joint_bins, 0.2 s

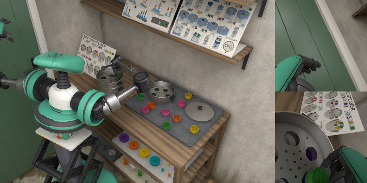R joints 118 35 -105 103 81 -51 19, 551 -19 982, 17 -15 -97, 63 78 -1, 27, tips 15 17 124, 15 73 125, 7 45 63, -10 43 56, -22 42 51. L joints 127 108 -17 125 82 -107 36, 149 472 1382, 72 30 -62, -44 -49 -75, 96, tips 15 12 123, 21 -106 124, 4 -106 125, -13 -107 122, -28 -104 102. Torso joints 217. Base. Camera -699 -896 2052, 68 38 -63, 49 -87 0

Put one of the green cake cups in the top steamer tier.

128 127 123 129 125 133 131 32 128 128 128 128 128 128 128 128 128 128 128 128 128 128 128 128 128 128 128 128 128 128 255 128 128 128 128 128 128 128 128 128 128 128 128 128 128 128 128 128 128 128
